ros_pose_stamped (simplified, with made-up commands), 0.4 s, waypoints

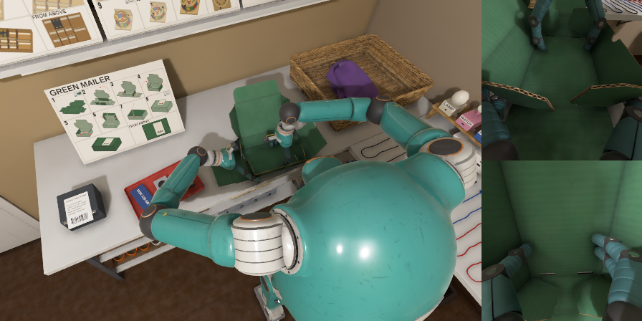R 429 -58 18, 1 1 -100, 100 -3 1, 95, tips 0 -55 145, 12 53 146, -12 61 146. L 439 66 20, -4 -86 -50, -100 4 1, 126, tips 0 97 130, 12 -102 129, -12 -88 138. Base. Camera -119 346 936, 52 -22 -83, -37 -93 2
right_pose: {position: {x: 0.4288, y: -0.0577, z: 0.0179}, orientation: {x: -0.717, y: -0.697, z: -0.007, w: 0.001}}
right_gripper: {position: 0.0946}
right_thumb: {thumb_x: 0.0000, thumb_y: -0.0548, thumb_z: 0.1445}
right_index: {index_x: 0.0115, index_y: 0.0533, index_z: 0.1459}
right_middle: {middle_x: -0.0115, middle_y: 0.0605, middle_z: 0.1461}
left_pose: {position: {x: 0.4393, y: 0.0664, z: 0.0200}, orientation: {x: 0.601, y: -0.624, z: 0.343, w: 0.363}}
left_gripper: {position: 0.1261}
left_thumb: {thumb_x: 0.0000, thumb_y: 0.0970, thumb_z: 0.1303}
left_index: {index_x: 0.0115, index_y: -0.1020, index_z: 0.1287}
left_middle: {middle_x: -0.0115, middle_y: -0.0879, middle_z: 0.1382}
base: {forward: 0.0000, left: 0.0000, turn_left: 0.000}

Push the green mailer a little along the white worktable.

right_pose: {position: {x: 0.4249, y: -0.0569, z: 0.0026}, orientation: {x: -0.715, y: -0.699, z: -0.001, w: 0.006}}
right_gripper: {position: 0.0945}
right_thumb: {thumb_x: 0.0000, thumb_y: -0.0551, thumb_z: 0.1452}
right_index: {index_x: 0.0115, index_y: 0.0540, index_z: 0.1470}
right_middle: {middle_x: -0.0115, middle_y: 0.0595, middle_z: 0.1464}
left_pose: {position: {x: 0.4425, y: 0.0635, z: 0.0225}, orientation: {x: 0.599, y: -0.626, z: 0.343, w: 0.363}}
left_thumb: {thumb_x: 0.0000, thumb_y: 0.0889, thumb_z: 0.1364}
left_index: {index_x: 0.0115, index_y: -0.0990, index_z: 0.1315}
left_middle: {middle_x: -0.0115, middle_y: -0.0878, middle_z: 0.1369}
